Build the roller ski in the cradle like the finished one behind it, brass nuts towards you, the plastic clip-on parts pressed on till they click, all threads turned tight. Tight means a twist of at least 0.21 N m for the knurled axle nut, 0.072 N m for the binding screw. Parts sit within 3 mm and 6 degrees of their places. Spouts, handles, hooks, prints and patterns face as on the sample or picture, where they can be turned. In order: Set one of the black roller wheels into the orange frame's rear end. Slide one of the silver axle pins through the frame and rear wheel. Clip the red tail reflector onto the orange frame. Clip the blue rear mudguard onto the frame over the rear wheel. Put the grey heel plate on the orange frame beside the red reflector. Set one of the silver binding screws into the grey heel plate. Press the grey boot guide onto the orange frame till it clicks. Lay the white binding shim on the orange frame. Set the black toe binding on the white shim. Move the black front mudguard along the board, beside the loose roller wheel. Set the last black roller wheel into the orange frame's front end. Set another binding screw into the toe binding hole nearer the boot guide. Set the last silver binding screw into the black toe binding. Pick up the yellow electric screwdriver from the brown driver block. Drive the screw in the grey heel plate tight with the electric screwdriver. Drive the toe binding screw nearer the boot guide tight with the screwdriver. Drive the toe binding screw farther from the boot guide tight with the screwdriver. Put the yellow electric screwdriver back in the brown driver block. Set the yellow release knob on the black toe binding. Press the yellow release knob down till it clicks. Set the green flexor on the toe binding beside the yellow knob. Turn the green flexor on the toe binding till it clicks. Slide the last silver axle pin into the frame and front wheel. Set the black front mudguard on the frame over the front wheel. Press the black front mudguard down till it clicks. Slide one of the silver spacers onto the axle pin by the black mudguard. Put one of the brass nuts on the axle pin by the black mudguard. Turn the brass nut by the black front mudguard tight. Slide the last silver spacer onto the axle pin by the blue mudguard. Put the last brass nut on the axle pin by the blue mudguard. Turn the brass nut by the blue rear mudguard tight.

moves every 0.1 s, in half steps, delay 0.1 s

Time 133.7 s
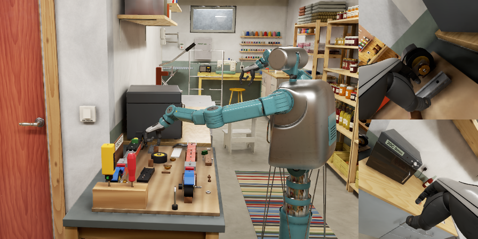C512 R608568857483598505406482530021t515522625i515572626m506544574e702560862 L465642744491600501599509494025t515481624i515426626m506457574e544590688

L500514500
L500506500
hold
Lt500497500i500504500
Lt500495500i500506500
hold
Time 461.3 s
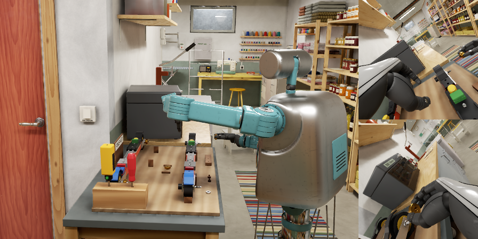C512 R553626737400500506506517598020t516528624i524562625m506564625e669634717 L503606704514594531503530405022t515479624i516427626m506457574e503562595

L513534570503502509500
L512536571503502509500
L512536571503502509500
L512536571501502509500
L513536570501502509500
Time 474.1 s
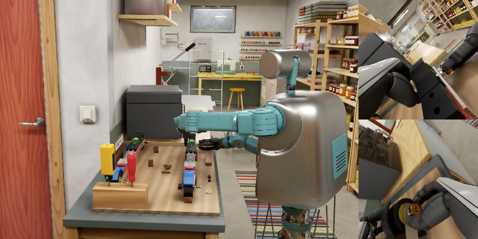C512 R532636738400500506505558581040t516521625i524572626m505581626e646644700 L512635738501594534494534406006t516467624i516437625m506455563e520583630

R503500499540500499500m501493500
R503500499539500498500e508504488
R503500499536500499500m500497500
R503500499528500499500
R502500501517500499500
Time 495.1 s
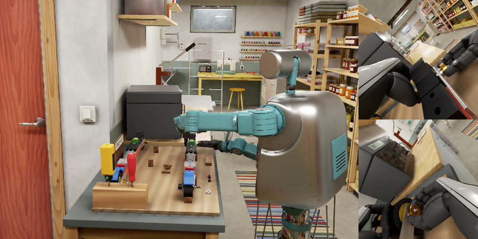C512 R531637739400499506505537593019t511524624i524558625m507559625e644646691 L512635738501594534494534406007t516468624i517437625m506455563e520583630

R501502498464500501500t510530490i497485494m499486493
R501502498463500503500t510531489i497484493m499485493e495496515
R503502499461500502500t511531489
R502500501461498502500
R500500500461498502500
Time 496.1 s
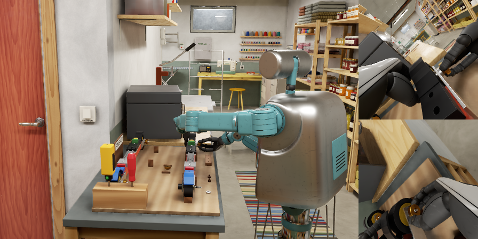C512 R531637738400500506503585552018t510525624i524558625m506558625e639644696 L512636738502594533494534406006t517467624i517437625m506455563e520583631

R501502498489500501500t515532488i497483493
hold
hold
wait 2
Rt516532488i494483492m499486493 L506494500t504475489i505530485
Lt504471487i505534482
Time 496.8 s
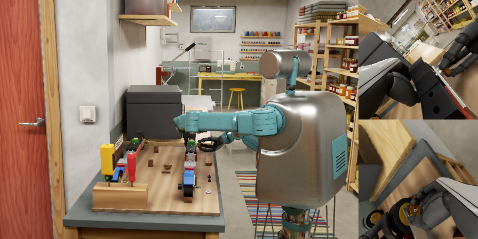C512 R531637738400500505503588548018t511525624i526557625m506558625e638644697 L512636738502594534494534406006t517466624i517437626m506455563e520583631

L504494501t505469486i507535481
Lt506470487
Li507535482
hold
hold
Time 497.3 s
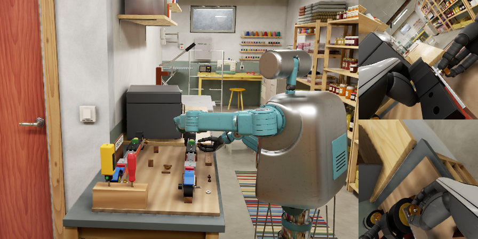C512 R531637738400500505503588548018t513525624i523558625m506558624e639644697 L512635738502594533494533406005t516466624i515437625m506455563e520583631

hold
hold
Rt514530490i498483493m500489495
Rt507514497i499492497m500495498
Rt500499500i499500500m499500500
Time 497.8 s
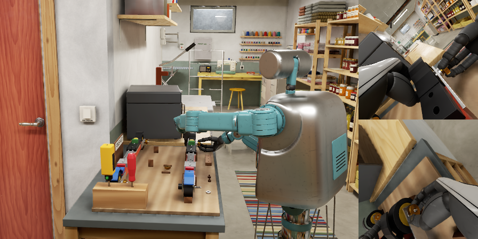C512 R531637738400500505503588548018t513524624i523558625m506558625e639644697 L512635738502594533494533406005t516465624i515437625m506455563e520583631

Ri499501500m499501500
Rt501499500i499502500m500502500
Rt502499500i500503500m500503500
Rt502497500i500504500m500505500
Rt502494500i500512500m500514500
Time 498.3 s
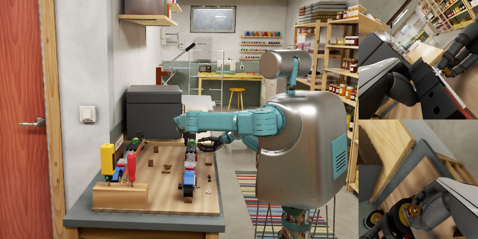C512 R531637738400500506503588547023t512522624i523561625m506559625e638644697 L512635738502594533494534406005t516466624i515437625m506455563e520583631

R502504501t502495500m500517499
Rt502500500i501508500m500518499
Rt501503501m500517500 Lt504470486i507535481
Rt501504500m500516500
Rm501516501
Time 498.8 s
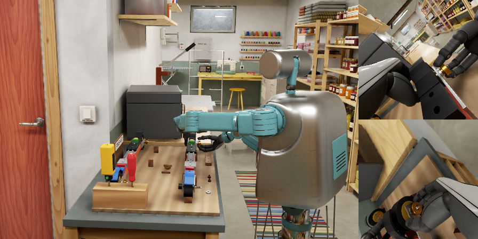C512 R530635738400499505502589546036t515518624i524572625m506567623e637644696 L512635738502594534494534406005t516466624i515437625m506455563e520583631

R506518506503500497500m501516501
R508518507509500497500m501516501
R508518509520500498500m501516501e520504502
R510518509530502497500m501516501e523504501
R509516511537502497500
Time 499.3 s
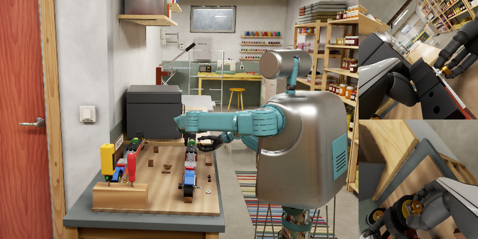C512 R530635737400499505502585552036t515521624i524572626m506571624e638644696 L512635738502594534494534406004t516465624i515437625m506455563e520583631

R506514508539500498500
R506512508539500498500
R504510508539500498500m500507500
R503508505540500499500m499503500
R501504503540498499500m499500500
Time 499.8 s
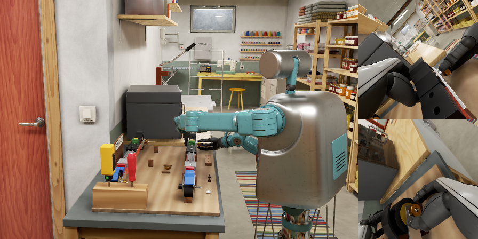C512 R531636738400500506505564576041t515521624i524572626m507582625e642645694 L512635738502594534494534406005t516466624i516438625m506455563e520583631

R502498501539498498500m499496500
R503498499537500497500m500491500e509502492
R501498498530500499500m500490500
R501500498521500501500t499501501
R501500498511500499500
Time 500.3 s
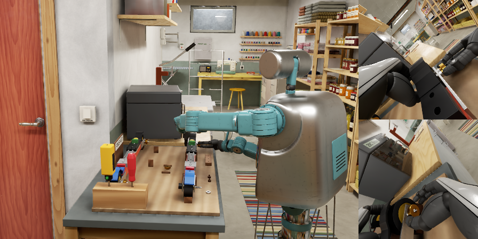C512 R531637739400500506505536593039t515521624i524572626m507576625e644646692 L512635738502594534494534406005t516466624i516438625m506455563e520583631

hold
Rt500501500
Rt500503499i500498500m500499500
Rt500507499i500495500m500495500
Rt500502500i500495500
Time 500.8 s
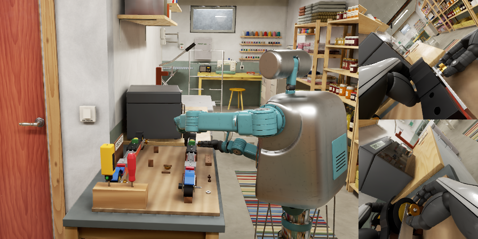C512 R531637739400500506506531595035t515522625i524572625m506572625e644646691 L512635738502594534494534406005t516466624i516438625m506455563e520583631

Rt500501500i500494500m500495500
Ri500494500m500495500
Ri500494500m500495500
Ri500494500m500495500
Ri500494500m500495500
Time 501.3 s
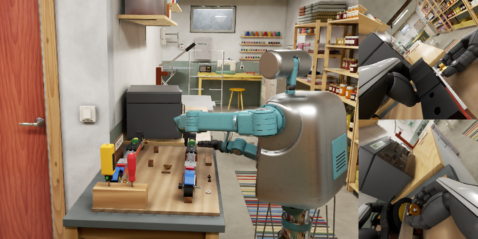C512 R531637739400500506506531595026t515522625i524563626m506564625e644646691 L512635738502594534494534406005t516466624i516438625m506455563e520583631

Ri500494500m500495500
Ri500499500m500495500
Rm500494500
Rt501512498i499494498m500496498
Rt502524494i498487496m499491495
Rt503528492i497485495m499490494
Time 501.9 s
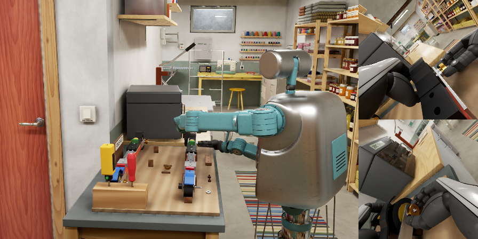C512 R531637739400500506506531595022t515522625i524559626m507559626e644646691 L512635738502594534494534406005t516466624i516438625m506455563e520583631

Rt502528492m499489494
R500500500497500501500i497486495
R500500500491500501500m499488495
R502500501480500502500i497485494m499488494
R502500501472500501500t503529491
R500500500466500501500m500487494
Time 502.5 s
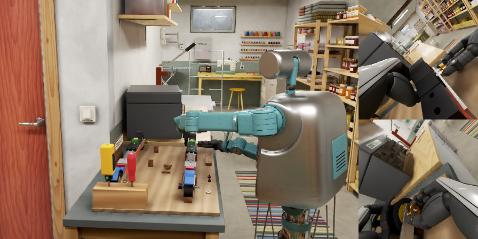C512 R531637739400500506505538592019t514523625i525557626m506558625e644646692 L512635738502594534494534406005t516466624i516438625m506455563e520583631

R500502500464500501500t505530490
R501502498461500502500t507531490i496486494m500486493e494496517
R501502498461500502500t509534488i496485494m499484492
R501502498461500502500t510536487i496484493m498482490
R501502498461500502500t511535487i496484493
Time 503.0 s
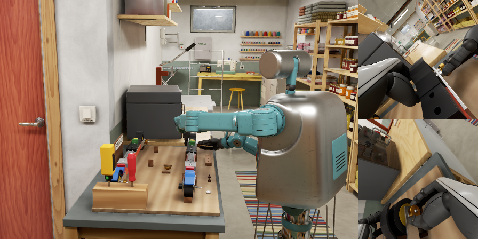C512 R531637739400500506504566575018t509524624i524556625m507560626e642645695 L512635738502594534494534406005t516466624i516438625m506455563e520583631

R501502496461498502500t513535487m498481490
R501502496464498501500i495484493
R501504496470500501500
R501504496479500501500t516534487
R501504496487500500500
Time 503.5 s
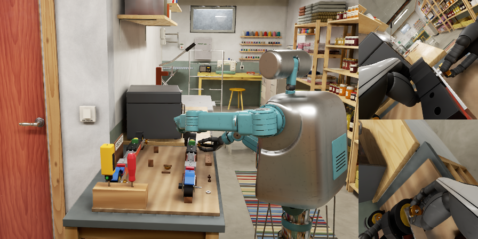C512 R531637739400500506503586552016t507526623i524556625m504559626e639644697 L512635738502594533494533406005t516466624i516438625m506455563e520583631

R502504494492500499500
R501504496t514534487i496482492 Lt504473488i507533482
hold
hold
hold
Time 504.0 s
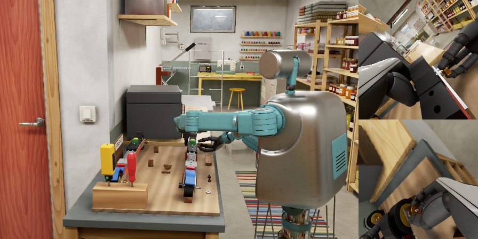C512 R531637739400500505502588547018t513526624i522558626m504559626e639644697 L512636739502594533494533406000t515463623i516441624m506455562e520583631

hold
hold
hold
Rt504527491i499484493m502488493 Lt503481492i505525488
Rt500509498i500494498m501497498 Lt501494498i502509497
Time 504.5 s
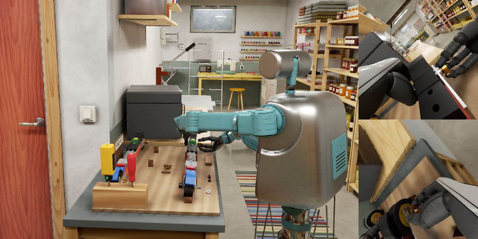C512 R531637738400500505502588547017t518525624i522558626m503556625e639644697 L512636739502594533494533406000t515461622i516442624m506455562e520583631

Rt496500500i499500500m500502501 Lt500502500i500499500
Rt496499500i498501500m499503500 Lt500503500i500499500
Rt497499500i498502500m499503500 Lt500503500i500499500
Rt498498500i499502500m499504500 Lt501502500i500499499
Rt498496499i499506499m499509500 Lt501507501i500496500m500500502
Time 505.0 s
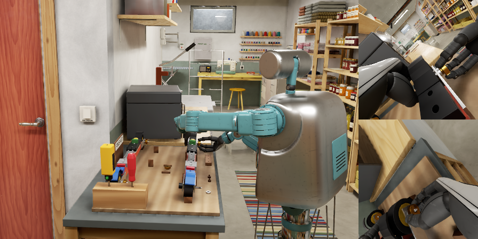C512 R531637738400500505502589546022t518522625i522561627m504557625e638644697 L512635738502594534494534406004t515465623i516437625m506455563e520583631

Rt498493499i500514498m500518500 Lt501511501i500492500
Rt498495500i502512499m502520500 Lt502512501i500491501m500502507
Rt499500500m502520499 Lt502511501i500494501m500502508
Rt499504500i502501500m503518499 Lt502508500m500501508
Ri501498500m503517500 Lt502506500i499502500m500499505
